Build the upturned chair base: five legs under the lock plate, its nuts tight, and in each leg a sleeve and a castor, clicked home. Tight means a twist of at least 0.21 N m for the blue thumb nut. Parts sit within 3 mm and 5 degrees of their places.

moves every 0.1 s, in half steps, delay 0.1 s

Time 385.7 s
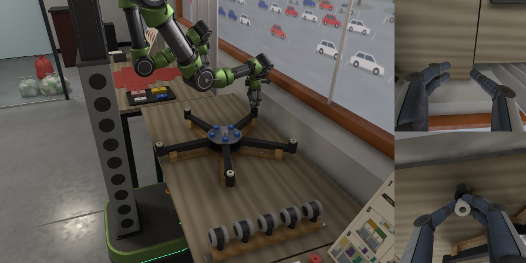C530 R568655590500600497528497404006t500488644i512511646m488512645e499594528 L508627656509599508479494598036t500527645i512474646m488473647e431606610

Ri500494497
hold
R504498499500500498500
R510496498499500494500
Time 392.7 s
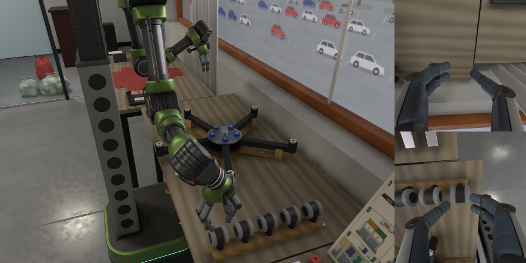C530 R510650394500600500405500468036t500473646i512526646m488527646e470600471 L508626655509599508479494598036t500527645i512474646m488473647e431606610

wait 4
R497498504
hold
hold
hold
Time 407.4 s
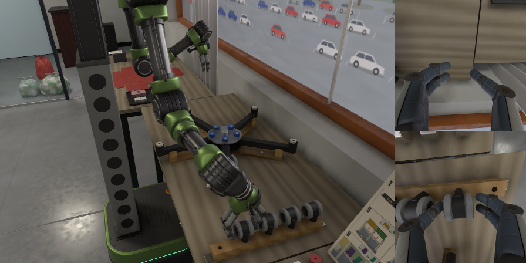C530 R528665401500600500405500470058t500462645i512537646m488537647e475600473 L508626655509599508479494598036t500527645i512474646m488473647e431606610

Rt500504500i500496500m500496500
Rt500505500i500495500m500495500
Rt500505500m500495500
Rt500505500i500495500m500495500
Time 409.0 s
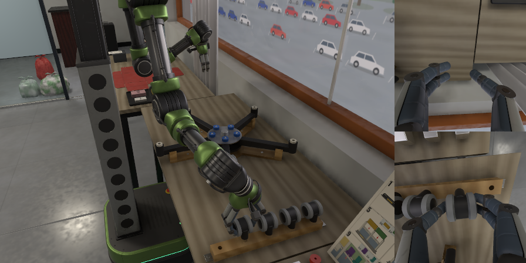C530 R528660401500600500405500470042t500472644i512530646m488530647e475600473 L508626655509599508479494598036t500527645i512474646m488473647e431606610

R498456502
R498472502
hold
hold
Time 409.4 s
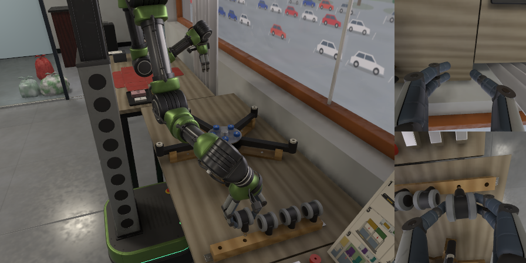C530 R528654401500600500405500470042t500472644i512530646m488530647e475600473 L508626655509599508479494598036t500527645i512474646m488473647e431606610

hold
hold
R501490520500496500500
R504482543500492500500
R513472579500484502500
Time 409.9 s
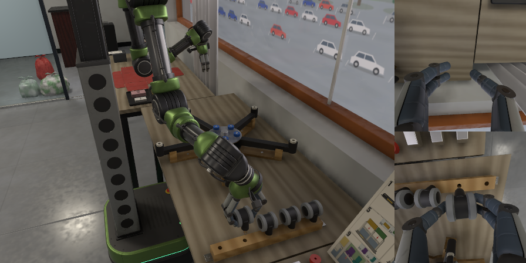C530 R529653402500600500405500469042t500472644i512530646m488530647e475600474 L508626655509599508479494598036t500527645i512474646m488473647e431606610

R522464608500476502500
R535460633500470502500
R542458642500466500500
R547462646500464500500
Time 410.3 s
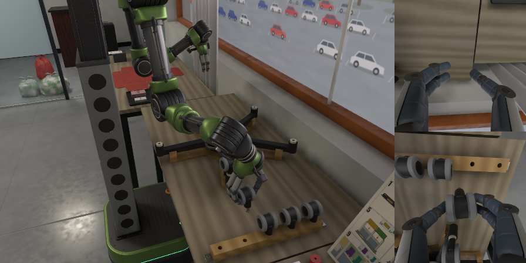C530 R533647421499600499410498456042t500472644i512530646m488530647e473603484 L508626655509599508479494598036t500527645i512474646m488473647e431606610

R551466647502464500500
R551470649502462502500
R551474651502462502500
R546478652500460500500
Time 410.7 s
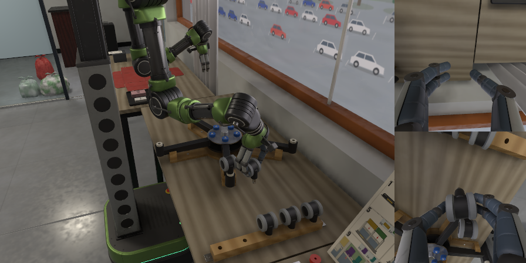C530 R542641446498600498422497437042t500472644i512530646m488530647e470605494 L508626655509599508479494598036t500527645i512474646m488473647e431606610

R542482654500460500500
R538486653500460500500
R534488655502460500500
R532490656502458500500t500534486
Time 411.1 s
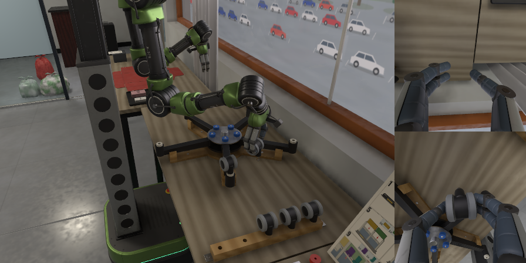C530 R549639473498600497440496420042t500472644i512530646m488530647e467606500 L508626656509599508479494598036t500527645i512474646m488473647e431606610

R527490658502458500500
R525492659500458502500
R523492659500460502500
R523494659502458502500
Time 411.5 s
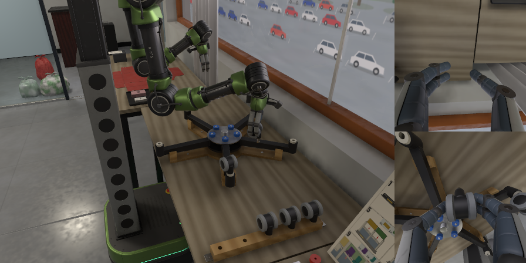C530 R554637500497600496461495408042t500471644i512530646m488530647e467606502 L508626656509599508479494598036t500527645i512474646m488473647e431606610

R523494659502458502500
R525496659502458502500
R525496659502458502500
R525496659502458502500
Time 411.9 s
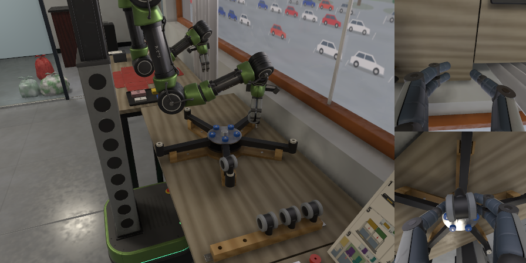C530 R558636528497600495486494401042t500471644i512530646m488530647e474605504 L508626656509599508479494598036t500527645i512474646m488473647e431606610

R525496659502458502500
R525494659502458502500
R525494659502458502500
R525494659502460502500
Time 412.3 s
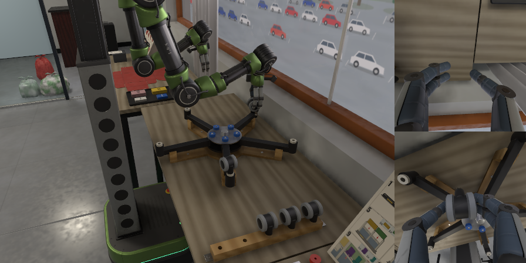C530 R562636555497600494511494401042t500471644i512530646m488530647e486602512 L508626656509599508479494598036t500527645i512474646m488473647e431606610

R524496655502460502500
R520502638502464502500
R516510612502470502500
R510522572502482502500i500468488m500468487
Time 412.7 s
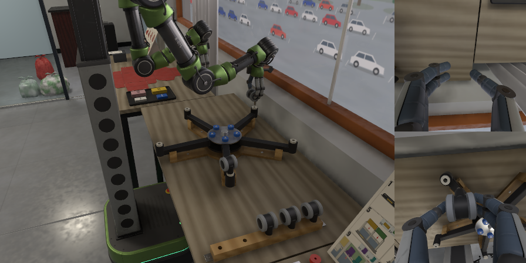C530 R566636581496600493534494406042t500471644i512530646m488530647e499596524 L508627656509599508479494598036t500527645i512474646m488473647e431606610

R505528537502490500500
R502522510
R500510502
hold
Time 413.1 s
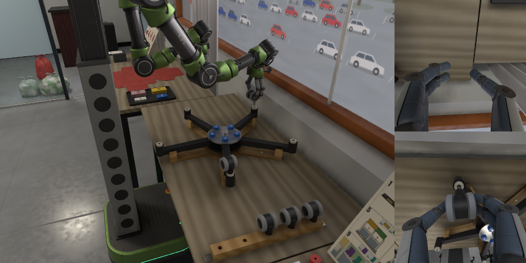C530 R567641588496600493540495408042t500471644i512530646m488530646e503592530 L508627656509599508479494598036t500527645i512474646m488473647e431606610

hold
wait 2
R499498496
hold
hold
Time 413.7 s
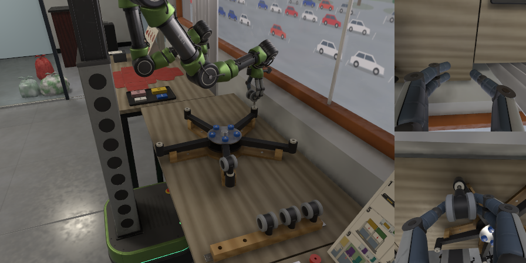C530 R567641588496600493540495408042t500471644i512530646m488530646e503592530 L508627656509599507479494598036t500527645i512474646m488473647e431606610

hold
hold
R500502500
R502504500
R502512500
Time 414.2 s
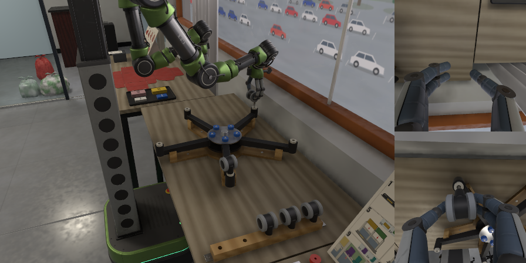C530 R567641588496600493540495408042t500471644i512530646m488530646e503592530 L508627656509599508479494598036t500527645i512474646m488473647e431606610

R502518500
R500522498
R498520498
R498514498
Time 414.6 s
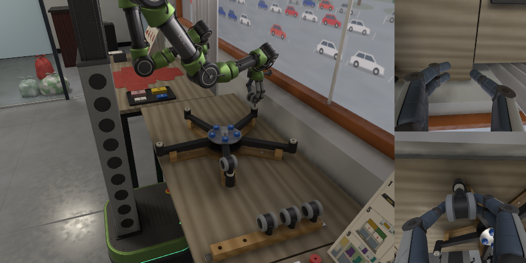C530 R568644588496600493540495408042t500471644i512530646m488530646e503592530 L508627656509599508479494598036t500527645i512474646m488473647e431606610

hold
R498500500
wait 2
R498506498
R498516498
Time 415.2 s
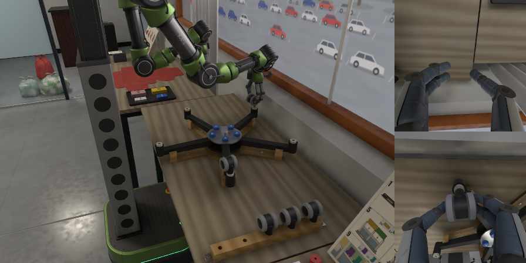C530 R568646588496600493540495408042t500471644i512530646m488530646e503592530 L508627656509599508479494598036t500527645i512474646m488473647e431606610

R498524498
R498526500t500533487
R498526500
R498530500
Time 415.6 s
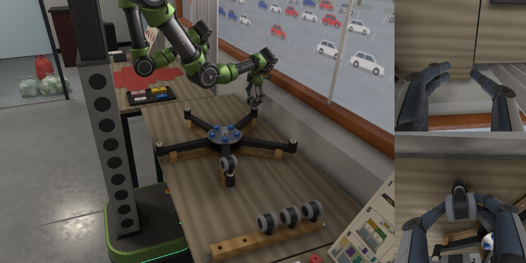C530 R568649588496600493539495408042t500471644i512530646m488530646e503592530 L508626656509599508479494598036t500527645i512474646m488473647e431606610

R498530498t500535484i500470490m500470490
hold
hold
hold
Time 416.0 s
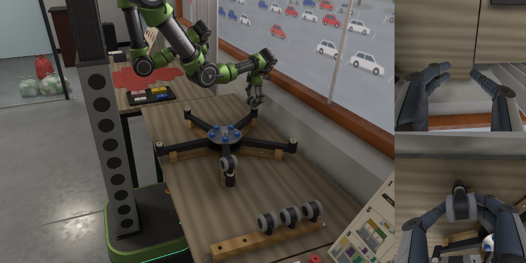C530 R568650588497600494539495408041t500472643i512531646m488530646e504591530 L508626655509599508479494598036t500527645i512474646m488473647e431606610

hold
R500518498
R500508498
R500500498
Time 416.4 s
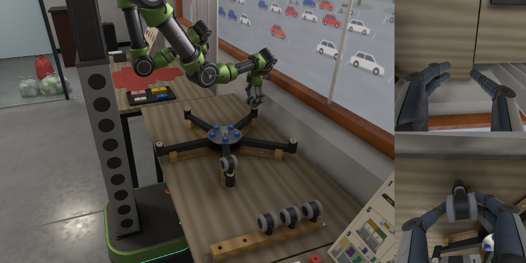C530 R568650588497600493539495408042t500472643i512531646m488531646e504591530 L508626656509599508479494598036t500527645i512474646m488473647e431606610

R500492498
R500492498
R500492498
hold
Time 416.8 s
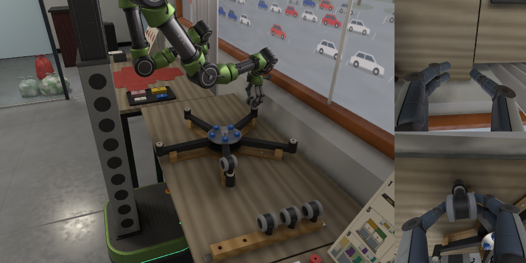C530 R568649588496600493540495408042t500472643i512531646m488531646e503592530 L508627656509599507479494598036t500527645i512474646m488473647e431606610

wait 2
Rt500527490i500476493m500476493
Rt500510498i500492499m500492499
Rt500499500i500501500m500501500
Rt500498500i500502500m500502500
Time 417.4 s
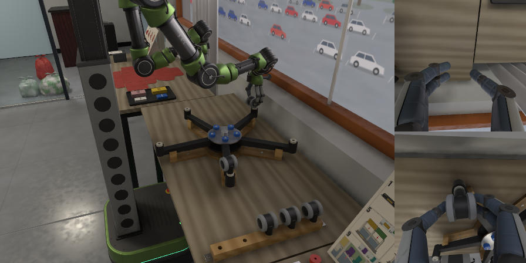C530 R568649588496600493540495408043t500471644i512531646m488531647e503592530 L508626656509599507479494598036t500527645i512474646m488473647e431606610

Rt500498500i500503500m500503500
Rt500497500i500504500m500504500
Rt500494500i500504500m500504500
Rt500494501
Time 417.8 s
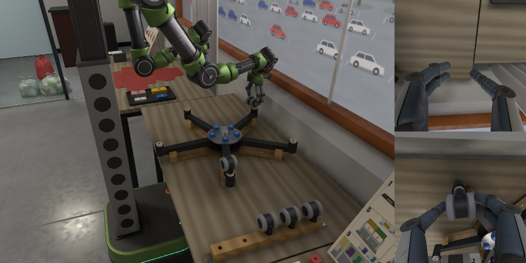C530 R568648588496600493540495408050t500467644i512535646m488535647e503592530 L508626656509599507479494598036t500527645i512474646m488473647e431606610

Rt500496501
hold
R496496499
R498478500
R498458498
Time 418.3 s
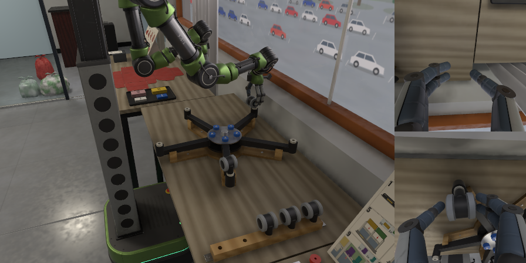C530 R568648588496600493540495408057t500462645i512537646m488537646e503592530 L508627656509599508479494598036t500527645i512474646m488473647e431606610

R497440492500502500500
R495432479500506500500
R491440448500514500500
R489454413502522498500
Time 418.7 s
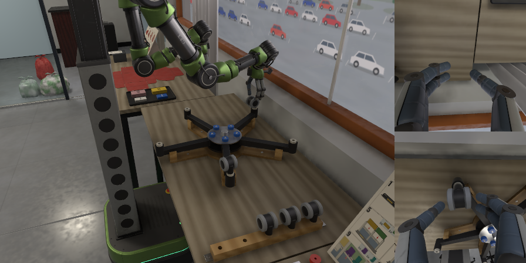C530 R568640587496600493538495408058t500462645i512537646m488537646e503592529 L508627656509599507479494598036t500527645i512474646m488473647e431606610

R484472378502530498500
R481484356502538498500
R479496343500542498500
R479504341500542498500
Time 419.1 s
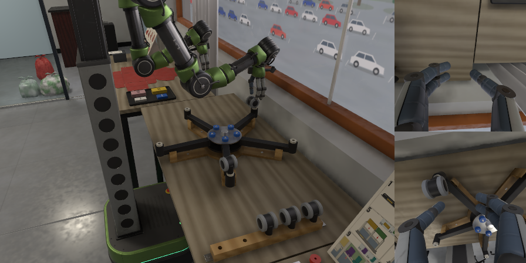C530 R566634569497600495523496403058t500462645i512537646m488537646e495598519 L508627656509599507479495598036t500527645i512474646m488473647e431606610

R479510341498542498500
R479512341498542498500
R479516341498542498500
R479516341498542498500
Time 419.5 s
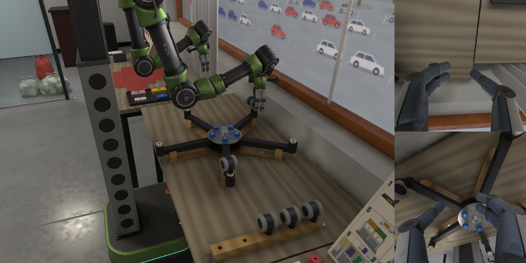C530 R563635541497600497497497400058t500462645i512537646m488537646e483603508 L508626656509599507479495598036t500527645i512474646m488473647e431606610

R479518341498542498500
R479518341498542498500
R479518341498542498500
R479518341498542498500
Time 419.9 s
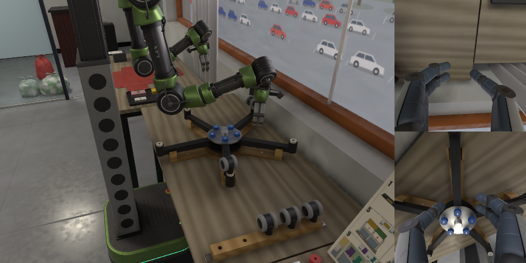C530 R559638513498600498472497404058t500462645i512537646m488537646e473605503 L508626656509599507479494598036t500527645i512474646m488473647e431606610

R481516342498542498500
R481516340498542498500
R481518340498542500500
R479518339498542500500
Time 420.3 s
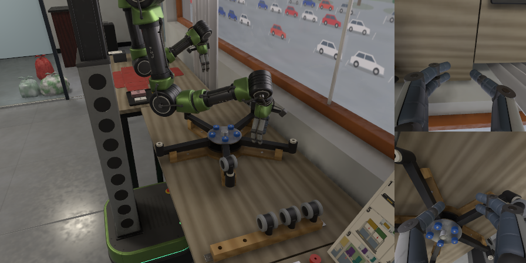C530 R556641486498600499449498414058t500462645i512537646m488537646e470606500 L508626656509599507479494598036t500527645i512474646m488473647e431606610

R479518339498542498500
R481516340498542498500
R481518340498542498500
R481516340498542500500
